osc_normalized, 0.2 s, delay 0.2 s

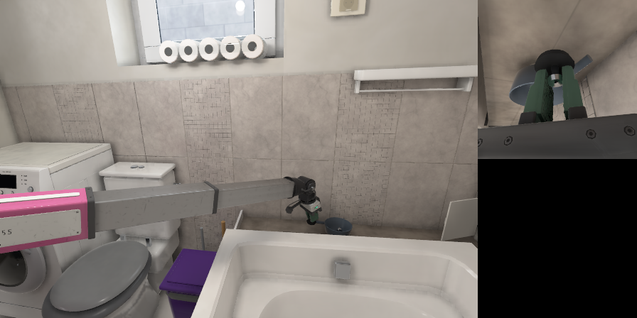R 834 864 106, 24 19 -95, -57 82 2, 15. Camera 728 -230 754, -20 93 -31, 98 20 -4

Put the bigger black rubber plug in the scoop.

[0.220, 0.033, -0.003, 0.003, -0.003, 0.009, 0.98]
